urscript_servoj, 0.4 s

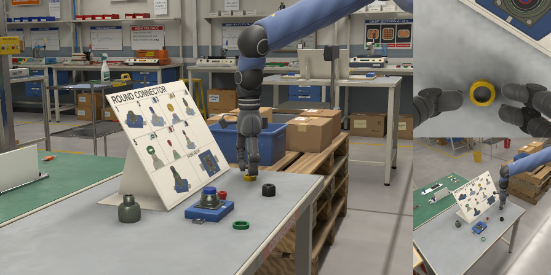R joints 118 38 -129 105 -64 16 -153, 762 -266 872, -1 1 -100, 60 -80 -1, 43, tips 0 -34 159, 15 32 160, -15 31 161. Torso joints 597. Camera 80 1022 1246, 53 -83 -19, -84 -54 -2
servoj([2.0605, 0.6589, -2.2541, 1.8344, -1.1199, 0.2831, -2.6785])
rq_move(183)
set_thumb([0.000, -0.034, 0.159])
set_index([0.015, 0.032, 0.160])
set_middle([-0.015, 0.031, 0.161])
set_torso([0.597])

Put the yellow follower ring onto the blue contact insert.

servoj([2.0358, 0.6561, -2.2557, 1.8326, -1.1061, 0.2615, -2.6745])
set_middle([-0.015, 0.032, 0.160])
